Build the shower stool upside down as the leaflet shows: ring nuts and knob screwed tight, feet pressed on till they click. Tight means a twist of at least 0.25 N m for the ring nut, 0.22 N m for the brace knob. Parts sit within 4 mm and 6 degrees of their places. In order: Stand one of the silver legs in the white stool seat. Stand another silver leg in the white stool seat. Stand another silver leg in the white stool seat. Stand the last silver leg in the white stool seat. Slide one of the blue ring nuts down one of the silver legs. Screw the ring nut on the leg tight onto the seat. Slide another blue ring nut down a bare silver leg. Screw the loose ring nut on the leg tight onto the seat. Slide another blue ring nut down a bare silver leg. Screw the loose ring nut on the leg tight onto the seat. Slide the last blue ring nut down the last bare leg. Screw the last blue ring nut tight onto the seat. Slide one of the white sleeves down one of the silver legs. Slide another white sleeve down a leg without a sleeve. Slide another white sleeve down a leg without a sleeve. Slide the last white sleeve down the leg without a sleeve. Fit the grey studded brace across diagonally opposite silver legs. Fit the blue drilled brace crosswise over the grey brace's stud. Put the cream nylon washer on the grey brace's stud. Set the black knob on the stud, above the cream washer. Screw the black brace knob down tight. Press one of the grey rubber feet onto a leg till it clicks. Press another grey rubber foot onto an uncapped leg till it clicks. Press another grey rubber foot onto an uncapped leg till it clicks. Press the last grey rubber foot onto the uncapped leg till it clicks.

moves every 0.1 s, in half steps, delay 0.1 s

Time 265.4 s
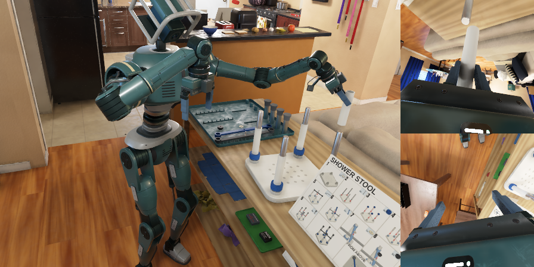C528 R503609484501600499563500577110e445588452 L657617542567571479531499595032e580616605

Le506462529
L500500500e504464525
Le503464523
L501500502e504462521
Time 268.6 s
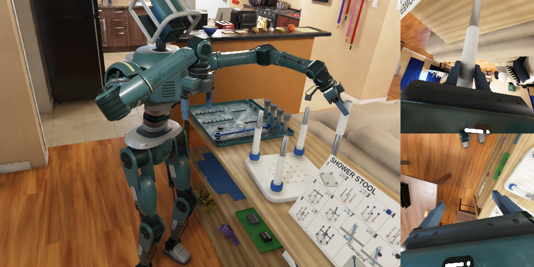C528 R503609484501600499563500577110e445588452 L655624536567571478531500595032e581591613

L500542500
L499582503e505526502
L499606503e505536502
L498602501e504536498
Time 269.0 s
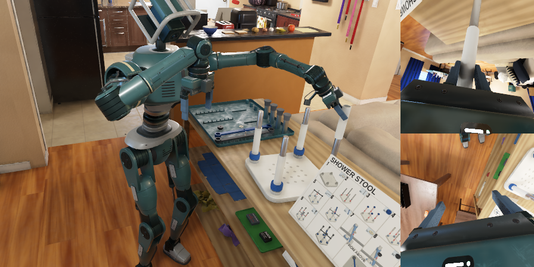C528 R503609484501600499563500577110e445588452 L655635536567570478531500595032e582595614

L498602501
L498604501
L496602502
L496602502
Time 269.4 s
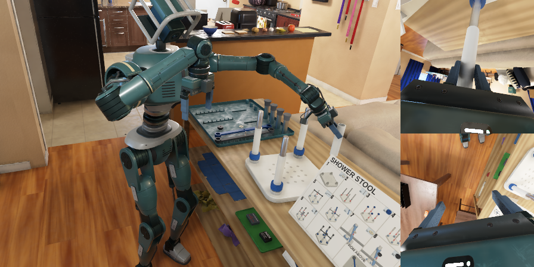C528 R503609484501600499563500577110e445588452 L655654536567571478531500595032e582602613

L496602502e498544479
L496598502e495540478
L496572502
L496546502500500500517
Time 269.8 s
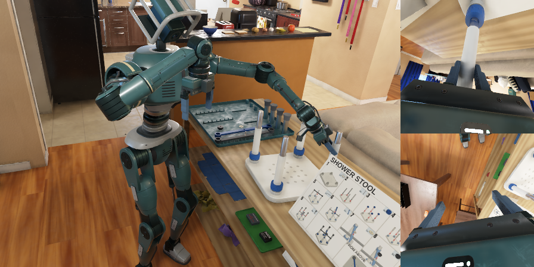C528 R503609484501600499563500577110e445588452 L655674536567571478531500595032e581611609

L496520502
hold
hold
L500500500
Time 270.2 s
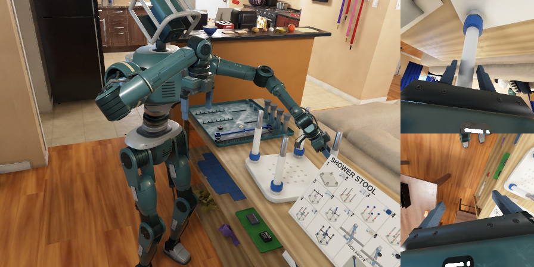C528 R503609484501600499563500577110e445588452 L655681536567571478531500595049e581614608

hold
hold
L473470509
L447440516
L448416517500498500500
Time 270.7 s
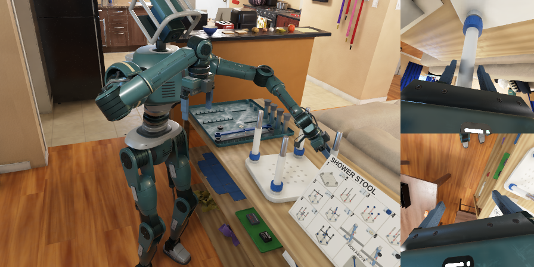C528 R503609484500600500563500577110e445588452 L653679536567571478531500595049e581613610

L462410513e503450541
L475406508
L478406509
L467412519
